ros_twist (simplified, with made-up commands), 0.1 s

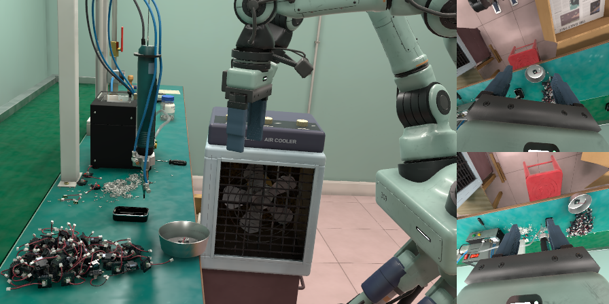R 413 -43 229, 32 -2 -95, 2 100 -1, 56. L 434 174 227, -1 0 -100, 49 87 0, 80. Camera 567 1010 451, -12 -95 -28, -99 10 7

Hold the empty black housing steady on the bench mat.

right_twist: {linear: {x: 0.101, y: 0.054, z: -0.109}, angular: {x: -0.03, y: -0.56, z: -0.04}}
right_gripper: {position: 0.056}
left_twist: {linear: {x: 0.084, y: -0.028, z: -0.121}, angular: {x: 0.00, y: 0.02, z: -0.91}}
left_gripper: {position: 0.080}
